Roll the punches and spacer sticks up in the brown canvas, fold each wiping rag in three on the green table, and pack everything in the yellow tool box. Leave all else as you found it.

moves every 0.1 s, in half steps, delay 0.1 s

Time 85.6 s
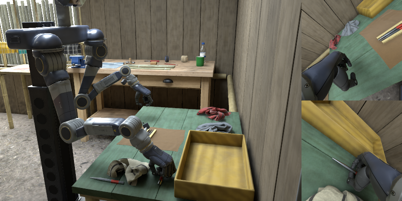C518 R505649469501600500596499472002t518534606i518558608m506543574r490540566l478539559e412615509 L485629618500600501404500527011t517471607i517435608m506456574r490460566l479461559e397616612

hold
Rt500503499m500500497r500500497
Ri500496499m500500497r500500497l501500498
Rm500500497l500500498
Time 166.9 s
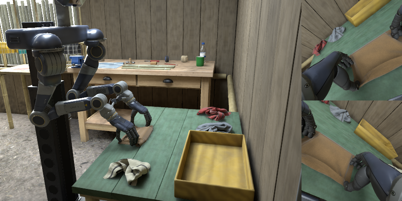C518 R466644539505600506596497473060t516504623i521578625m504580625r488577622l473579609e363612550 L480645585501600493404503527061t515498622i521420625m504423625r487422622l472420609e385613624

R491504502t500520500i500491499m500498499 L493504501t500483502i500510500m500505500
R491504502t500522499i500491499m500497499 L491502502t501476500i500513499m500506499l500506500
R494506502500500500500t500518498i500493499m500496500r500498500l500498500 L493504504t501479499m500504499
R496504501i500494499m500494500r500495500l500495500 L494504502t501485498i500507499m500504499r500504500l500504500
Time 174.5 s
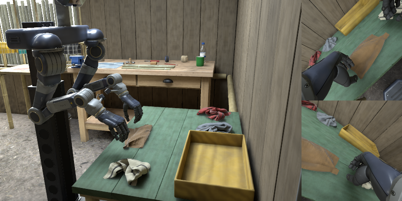C518 R461629518517598502595484472022t515528624i521565625m504566625r488566622l472568609e361610553 L469634579498600496412500547030t515476624i521431626m504431625r487430622l472428609e384612627

R503502524500494503500 L506498522496500493500
R505504533500492503500 L505496530498498491500
R504506541501490504500 L507496536496498490500
R504504544500488506500 L510496536494500490500
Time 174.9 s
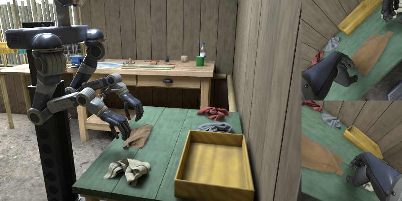C518 R462630525514599504597487478027t515526624i521568625m504568626r488569622l472570609e360611551 L471633585504600493412507546030t515476624i521431626m504431625r487430622l472428609e378609626

R506504543500488506500 L509496535495500491500
R506506543500490506500 L507496536496498490500
R506506543500490506500 L509496537496498490500
R504506544501488504500 L510496536496500490500
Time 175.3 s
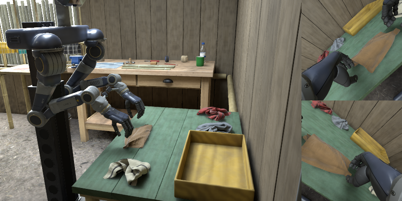C518 R463631533510599504598490485027t515526624i521568625m504568626r488569622l472570609e361612548 L473632592510599490412514546030t515476624i521431626m504431625r487430622l472428609e374606626

R506504543501488504500 L509496535496500490500
R506504543500490506500 L509496535494498490500
R506506543500490506500 L508498533495498491500
R504508541500490503500 L507498529496500493500
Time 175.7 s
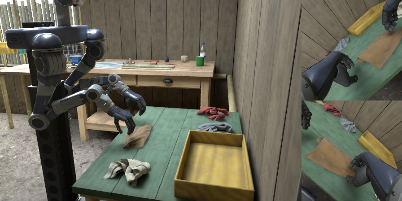C518 R464633543506600505600494493027t515526624i521568625m504568626r488569622l472570609e363614544 L476631599518597486413522544030t515476624i521431626m504431625r487430622l472428609e370603627

R503506537500490503500 L504498520498500494500
R502508530500492503500 L502500511
R500510524501492502500 L500500506
R499512520
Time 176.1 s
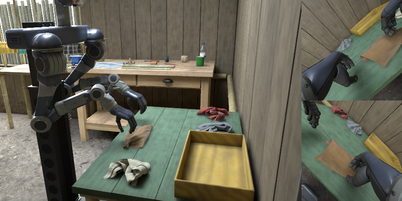C518 R464635551503600505600497501027t515526624i521568625m504568626r488569622l472570609e366616541 L477631603521597485414526544030t515476624i521431626m504431625r487430622l472428609e369602628

R497512518500496500500e492496509
R498512515500496500500 L500500500
R499512511500496500500
R498512507 L500500503
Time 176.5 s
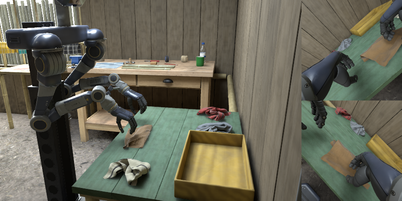C518 R464638554503600505600497504027t515526624i521568625m504568626r488569622l472570609e365615542 L477631603521597485414526544030t515476624i521431626m504431625r487430622l472428609e369602628

R498512501
R500512500
R500514500
R499514498
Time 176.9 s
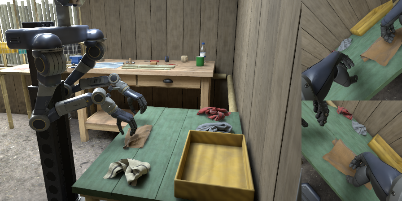C518 R464640554503600505600497504027t515526624i521568625m504568626r488569622l472570609e364615542 L477631603521597485414526544030t515476624i521431626m504431625r487430622l472428609e369602628

R499512498 L500500503
R498512501
R498512501
R499512498
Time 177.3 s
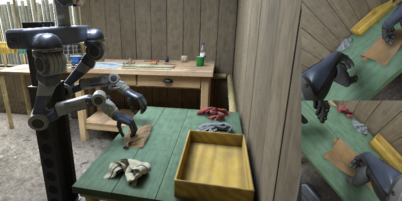C518 R464643554503600505600497504027t515526624i521568625m504568626r488568622l472570609e362614543 L477631604521597485414526544030t515476624i521431626m504431625r487430622l472428609e370602628

R499508498
R500506500
Rr499501500
Rm499501500r499502500
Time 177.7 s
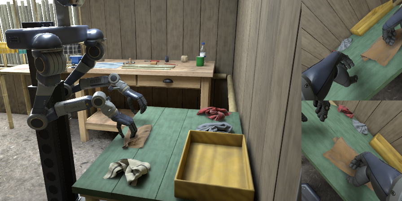C518 R464644554504600505600496504027t515526624i521568625m504567625r488568621l472570609e362613544 L477631604521597485414526544030t515476624i521431626m504431625r487430622l472428609e370602628

hold
hold
Rr500502501 L500498500
Rm500502500
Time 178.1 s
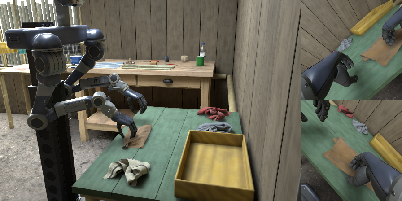C518 R464644554504600505600496504027t515526624i521568625m504567625r487568621l472570609e362613544 L477631604521597485414526544030t515476624i521431626m504431625r487430622l472428609e370602628

Rm500502501
hold
hold
hold
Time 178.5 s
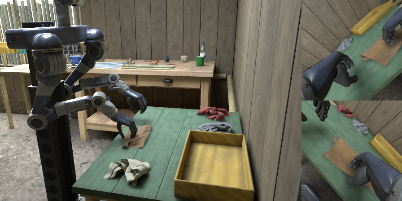C518 R464644554504600505600496504028t515526624i521568625m504568625r487569622l472570609e362613544 L477631604521597485414526544030t515476624i521431626m504431625r487430622l472428609e370603628

hold
hold
hold
hold
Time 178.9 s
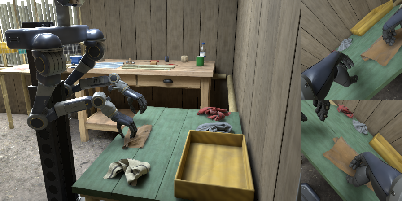C518 R464644554504600505600496504028t515526624i521568625m504568625r487569622l472570609e362613544 L477631604521597485414526544030t515476624i521431626m504431625r487430622l472428609e370603628

L500500500
hold
hold
hold
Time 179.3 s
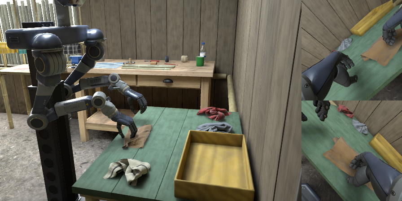C518 R464644554504600505600496504028t515526624i521568625m504568625r487569622l472570609e362613544 L477631604521597485414526544030t515476624i521431626m504431625r487430622l472428609e370603628

Rr501501500
hold
hold
Rm501502500r500500499
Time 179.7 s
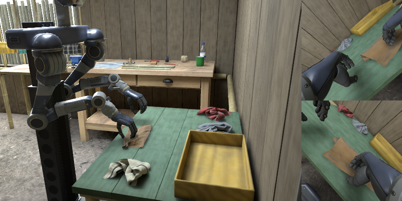C518 R464644554504600505600496504028t515526624i521568625m504568625r488570622l472570609e362613544 L477631604521597485414526544030t515476624i521431626m504431625r487430622l472428609e370603628

hold
hold
Rr499500500 L500500500
Rm500501501
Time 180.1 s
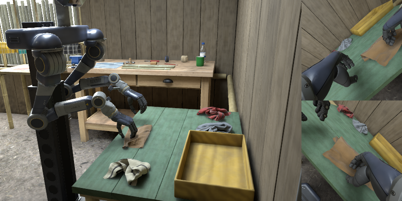C518 R464644554503600505600496504028t515526624i521568625m505569625r488569621l472570609e362613544 L477631604521597485414526544030t515476624i521431626m504431625r487430622l472428609e370603628

hold
Rm499501501
Rt500499500r500500501
hold
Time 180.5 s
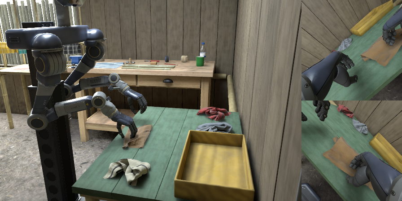C518 R464644554503600505600496504028t515526624i521568625m504569626r487569621l472570609e362613544 L477631604521597485414526544030t515476624i521431626m504431625r487430622l472428609e370603628

hold
hold
R502504499503500503500t500504500i500496500m500495500r500494500l500495500
R503504500502500506500
